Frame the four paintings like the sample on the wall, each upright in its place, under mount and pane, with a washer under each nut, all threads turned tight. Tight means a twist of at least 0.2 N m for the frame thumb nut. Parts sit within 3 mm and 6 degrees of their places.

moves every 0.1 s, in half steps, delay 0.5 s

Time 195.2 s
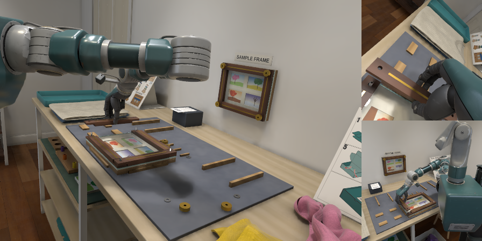C516 R442574492500600500439500579025t514528624i523568625m506568625r490543556l479539553e505507410

hold
R506512490503498496500
R513522485506498495500
R512526483506498495500
R508522489505498496500
R504514494e498506492
Re499508494
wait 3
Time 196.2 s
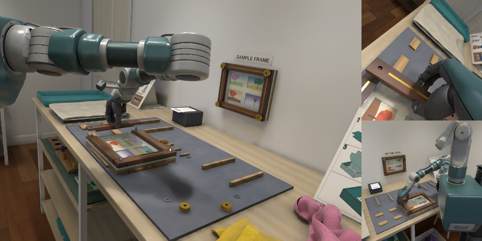C516 R445578489503600504437499578025t514528624i523568625m506568625r490543556l479539553e505506407

R497502499502500499500
R497504499
R497504499
R496504500499502498500
hold
R496502500502502499500
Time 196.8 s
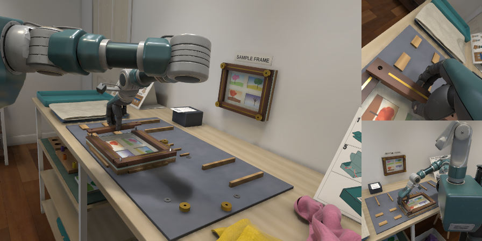C516 R445579489503600504437499578025t514528624i523568625m506568625r490543556l479539553e505507406

R498500501500502500500
R498500501500504500500
R497502499
R499504498499502503500
R501504497497500504500
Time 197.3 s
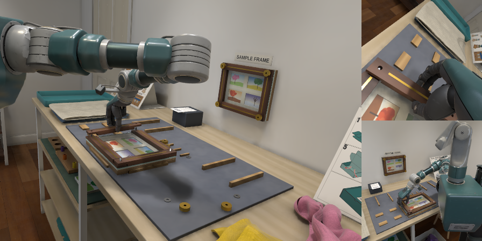C516 R445580489504600504438499578025t514528624i523568625m506568625r490543556l479539553e505507407

R501504497497500504500
R500502500497500504500
R498502501497498504500
R496502502
R496502502500496500500
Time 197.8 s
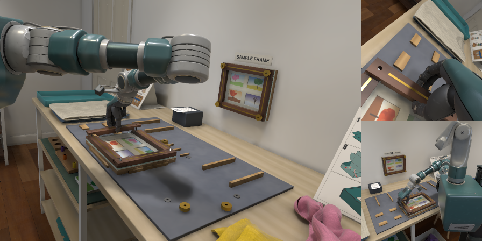C516 R445581489504600504439499580025t514528624i523568625m506568625r490543556l479539553e505507407

hold
R496500502498498501500
hold
R496502502
R496502500500502500500
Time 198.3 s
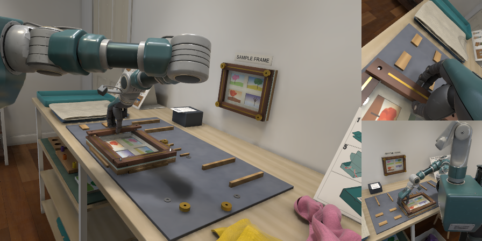C516 R445582489500600502439499579025t514528624i523568625m506568625r490543556l479539553e505507407

R496502500
R496506502
R496510502
R496512500
R496512500
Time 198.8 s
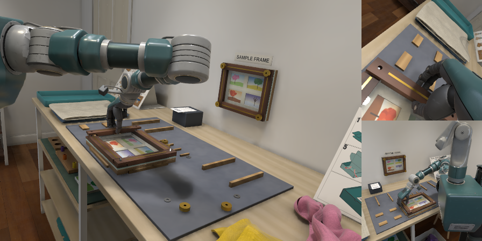C516 R445582490500600501437499578025t514527624i523568625m506567625r490543556l479539553e505507408

R496508502
hold
hold
Rt501514496i499495499m500494498l500499501
Rt500506498i500498499m500497499l500500501
